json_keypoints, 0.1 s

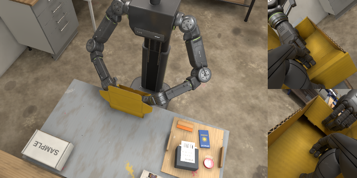R 451 -45 875, 1 0 -100, 4 100 0, 45, tips 13 10 104, 17 68 105, 3 68 105, -10 68 102, -23 70 92. L 437 94 909, -7 -3 -100, -4 100 -3, 43, tips 13 -11 105, 18 -65 105, 3 -68 105, -11 -65 102, -23 -66 92. Base. Camera 1042 275 2109, -49 -20 -85, -37 93 -1
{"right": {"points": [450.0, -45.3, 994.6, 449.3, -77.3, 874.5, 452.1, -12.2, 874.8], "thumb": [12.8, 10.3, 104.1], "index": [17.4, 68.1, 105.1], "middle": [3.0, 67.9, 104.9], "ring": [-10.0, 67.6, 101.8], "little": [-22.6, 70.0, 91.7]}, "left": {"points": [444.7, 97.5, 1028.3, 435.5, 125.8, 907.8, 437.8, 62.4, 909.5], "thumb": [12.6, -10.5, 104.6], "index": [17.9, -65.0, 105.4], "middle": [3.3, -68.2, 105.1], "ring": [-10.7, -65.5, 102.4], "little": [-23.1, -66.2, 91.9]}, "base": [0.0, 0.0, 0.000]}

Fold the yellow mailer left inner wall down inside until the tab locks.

{"right": {"points": [449.8, -45.5, 986.1, 448.7, -79.4, 866.4, 451.5, -14.3, 865.7], "thumb": [11.9, 10.3, 105.1], "index": [18.4, 70.7, 105.8], "middle": [3.0, 66.7, 105.3], "little": [-22.7, 70.1, 91.6]}, "left": {"points": [456.5, 100.4, 1015.2, 435.8, 124.7, 896.5, 437.8, 71.3, 897.3], "thumb": [13.1, -18.2, 104.0], "index": [17.9, -62.5, 105.4], "middle": [3.3, -66.2, 105.1], "ring": [-10.8, -63.6, 102.4], "little": [-23.1, -63.3, 91.8]}, "base": [0.0, -0.1, 0.000]}
